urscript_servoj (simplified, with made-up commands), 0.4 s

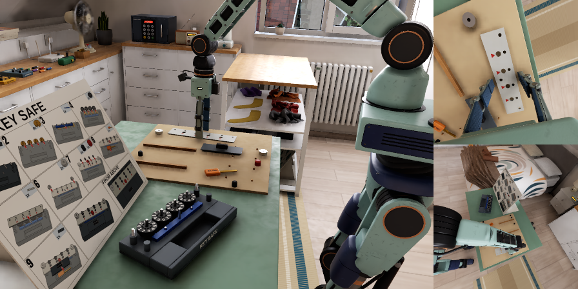R joints 7 53 2 88 -3 40 -12, 583 -58 35, 0 -1 -100, 15 -99 1, 66. Torso joints 438. Base. Camera 120 995 476, 33 -86 -40, -92 -38 5
servoj([0.1254, 0.9227, 0.0360, 1.5284, -0.0566, 0.6940, -0.2118])
rq_move(133)
set_torso([0.438])
set_base([0.000, 0.000, 0.0000])

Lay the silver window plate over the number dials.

servoj([0.1249, 0.9383, 0.0351, 1.5247, -0.0572, 0.6806, -0.2112])
